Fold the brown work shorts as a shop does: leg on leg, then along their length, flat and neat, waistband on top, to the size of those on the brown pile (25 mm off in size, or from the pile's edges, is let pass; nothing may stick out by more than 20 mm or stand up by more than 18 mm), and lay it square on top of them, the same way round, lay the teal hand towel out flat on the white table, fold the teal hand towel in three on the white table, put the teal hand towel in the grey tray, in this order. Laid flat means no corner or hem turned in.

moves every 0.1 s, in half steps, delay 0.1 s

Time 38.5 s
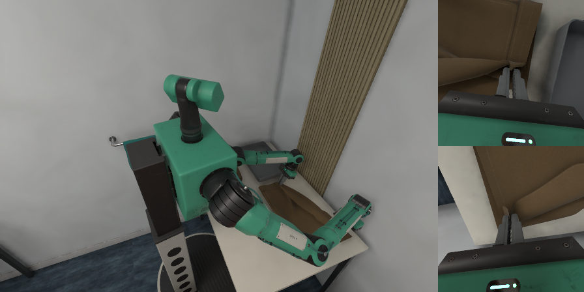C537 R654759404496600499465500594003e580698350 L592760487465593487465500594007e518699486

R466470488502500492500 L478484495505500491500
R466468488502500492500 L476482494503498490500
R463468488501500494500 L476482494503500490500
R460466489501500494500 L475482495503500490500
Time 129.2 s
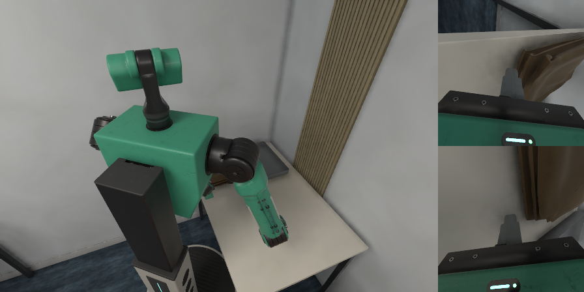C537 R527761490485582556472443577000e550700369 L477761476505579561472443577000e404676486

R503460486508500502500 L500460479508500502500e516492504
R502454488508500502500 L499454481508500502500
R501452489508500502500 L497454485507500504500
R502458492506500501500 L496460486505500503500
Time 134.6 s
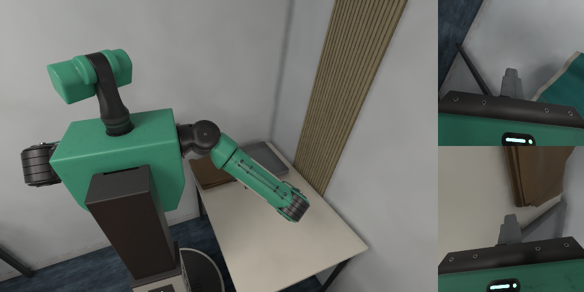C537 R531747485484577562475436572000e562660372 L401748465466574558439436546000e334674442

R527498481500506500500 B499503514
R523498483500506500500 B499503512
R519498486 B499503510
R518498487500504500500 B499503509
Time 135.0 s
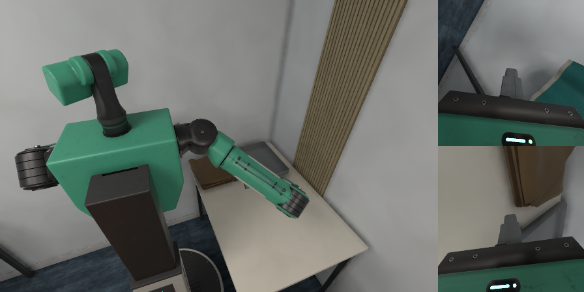C537 R531747485484577562475436573000e561657374 L396747463464574556437436544000e330674437

R516498488 B499502508
R512498491501502498500 B499501507
R508498493501502498500 B499501505
R507498492 B500501504
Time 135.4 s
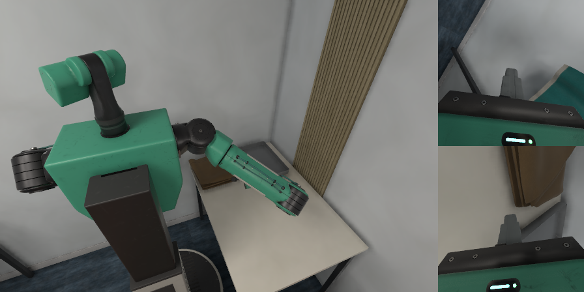C537 R531747485484577562474436572000e561655375 L394748462463574555436436542000e327674434

hold
R501498498
hold
hold
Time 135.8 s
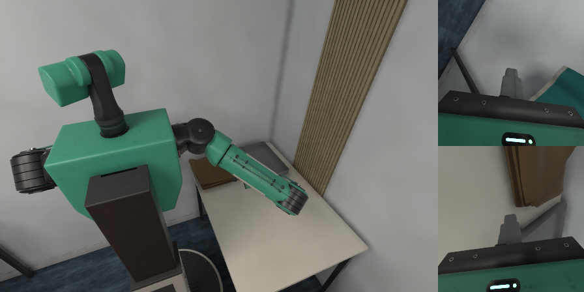C537 R531747485484577562474436572000e560655375 L393748462462574555436436542000e327674433

hold
R485492503500494496500
R470486508501486489500
R462484511502482488500
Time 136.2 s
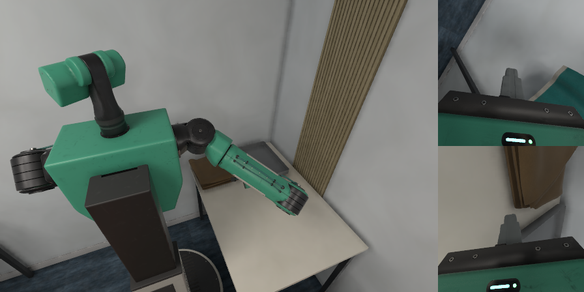C537 R529746485484577562470437571000e560655375 L393747462462574555436436542000e327674433

R458484513502480488500
R455484514501480487500
R455482516502478485500
R451482518502476485500
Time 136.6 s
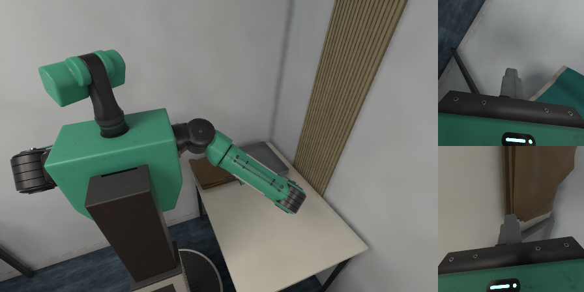C537 R520743489483578560454440565000e560657378 L393748462462574555436436542000e327674433

R446484518502476485500
R444486519503476483500
R442484522504474481500e506512551
R441486524501474482500e507510561
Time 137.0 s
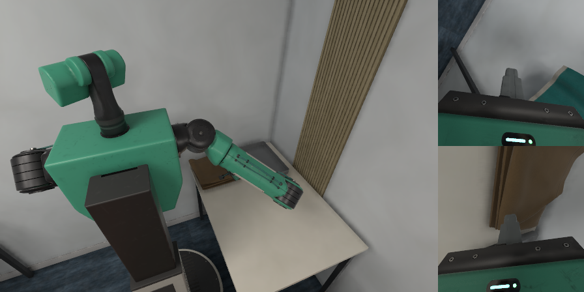C537 R508741493482579558435446554000e560660385 L393748462462574555436436542000e327674433

R440488526501472482500
R437492527502472480500
R435494526502472480500
R430496527501470482500
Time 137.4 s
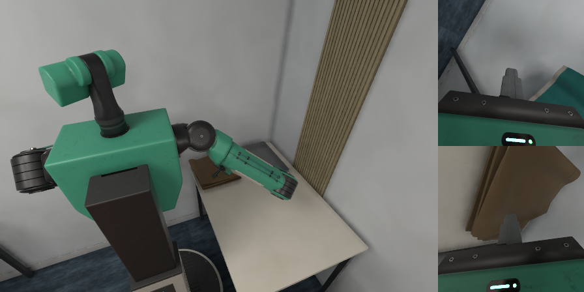C537 R495739500482581555418456538000e560664398 L393748462462574555436436542000e327674433

R429498529501470482500
R426498530504470481500
R422498530504468481500
R421498531501468482500
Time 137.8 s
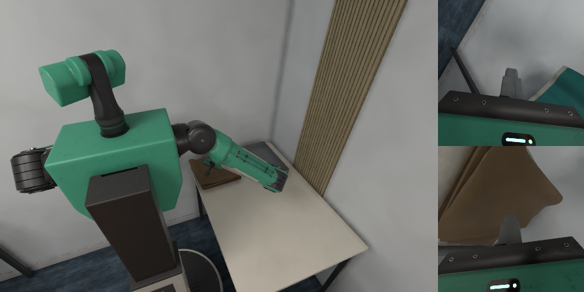C537 R479739507482583552407469517000e555671413 L393748462462574555436436542000e327674433

R422498532501470482500
R426500534503470483500
R430500534503470483500
R438500534503472483500
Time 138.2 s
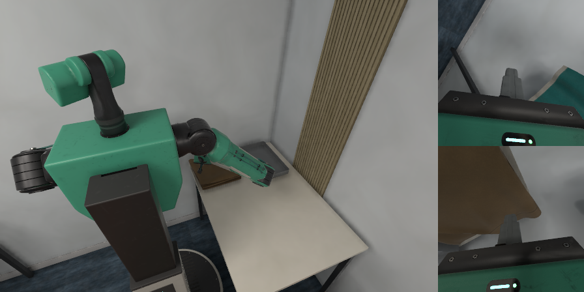C537 R462739515481585549402482494000e546678428 L393748462462574555436436542000e327674433

R446500536503474483500
R453502538502476485500e461508558
R459502537501482489500e465504551
R466506536501488494500
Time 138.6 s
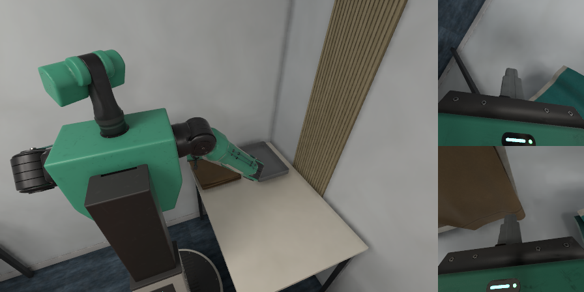C537 R451740523483587547403494475000e536682441 L393748462462574555436436542000e327674433

R470512534502490497500
R473514531502492497500
R477516528502494497500
R480516528502494497500
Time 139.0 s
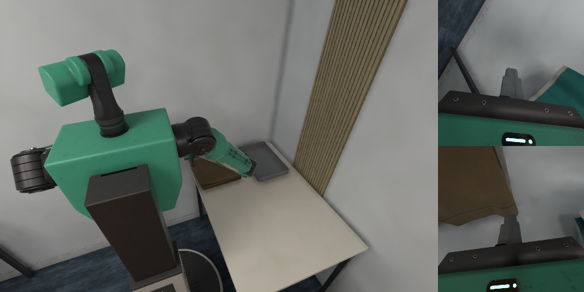C537 R445743531482587547405498469000e528683448 L393747462462574555436436542000e327674433

R485514523502494497500
R490506513
R496500503
hold
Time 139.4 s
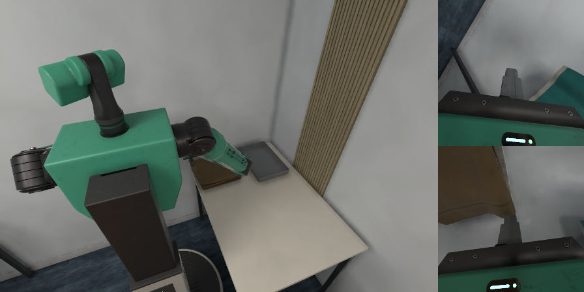C537 R442746536483587547406500465000e523685451 L393748462462574555436436542000e327674433

hold
R497500501
R494504506
R493506508
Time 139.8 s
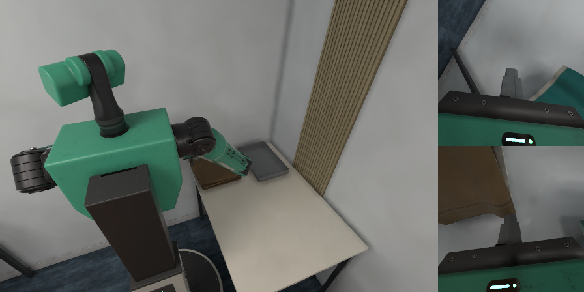C537 R442747536482587547406500465000e523685451 L393747462462574555436436542000e327674433

R494506506
R495508504
R498510503
R503512504
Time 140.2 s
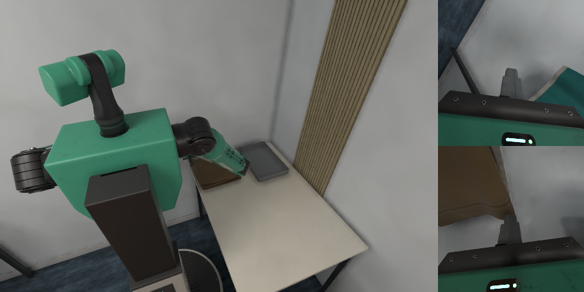C537 R441749538483587547406500466000e521686452 L393748462462574555436436542000e327674433

R507514504
R511516504
R514516503
R511514504
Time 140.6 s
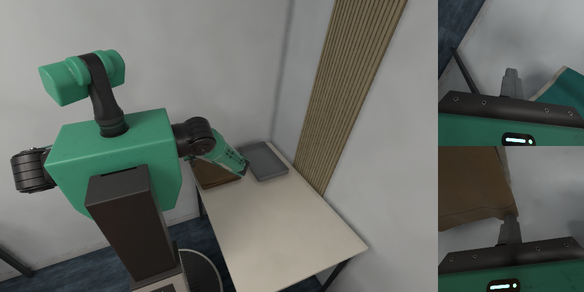C537 R442753539482587547406500465000e520686452 L393748462462574555436436542000e327674433

R508514502
R503510499
R503510499
R503508499
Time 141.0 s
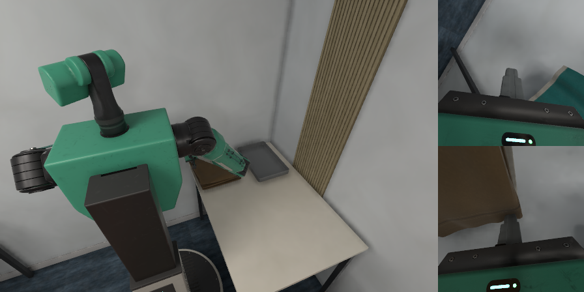C537 R444756540482587547406500465000e520686452 L393748462462574555436436542000e327674433

R501506498
R501506498
hold
hold
R501496498
